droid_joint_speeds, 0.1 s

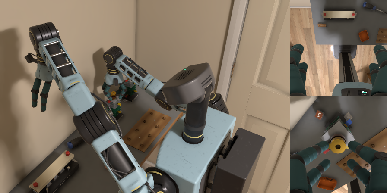R joints 57 23 -15 61 29 -116 134, 585 -337 159, -3 2 -100, -67 -75 0, 31, tips 19 -24 131, 19 23 131, -19 23 131, -19 -23 131. L joints 144 2 -138 40 -26 111 -65, 505 119 514, 0 0 -100, 0 -100 0, 112, tips 19 66 131, 19 -66 131, -19 -66 131, -19 66 131. Torso joints 707. Base. Camera -214 786 1302, 38 -67 -64, -86 -51 3

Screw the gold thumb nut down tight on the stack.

[0.00, 0.00, 0.00, 0.00, 0.00, 0.00, 0.00, 0.86, -0.001, 0.120, 0.000, 0.000, -0.115, 0.000, 0.000, -0.105, 0.004, 0.000, 0.110, 0.000, 0.00, 0.00, 0.00, 0.00, 0.00, 0.00, 0.00, 0.00, 0.000, 0.000, 0.000, 0.000, 0.000, 0.000, 0.000, 0.000, 0.000, 0.000, 0.000, 0.000, 0.000, 0.000, 0.000, 0.00]
